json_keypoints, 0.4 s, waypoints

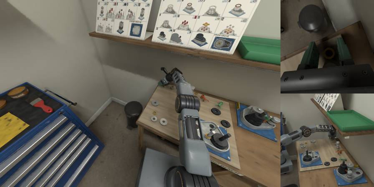R 743 187 834, 26 52 -81, 89 -46 0, 42. Base. Camera 17 189 1408, 67 19 -72, 28 -96 0
{"arm": {"points": [711.7, 124.5, 931.3, 715.8, 200.7, 833.7, 770.6, 172.6, 833.5]}, "base": [0.0, 0.0, 0.000]}

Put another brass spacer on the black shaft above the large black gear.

{"arm": {"points": [711.7, 124.3, 931.4, 734.2, 191.0, 833.8, 752.1, 181.8, 833.7]}, "base": [0.1, 0.0, 0.000]}
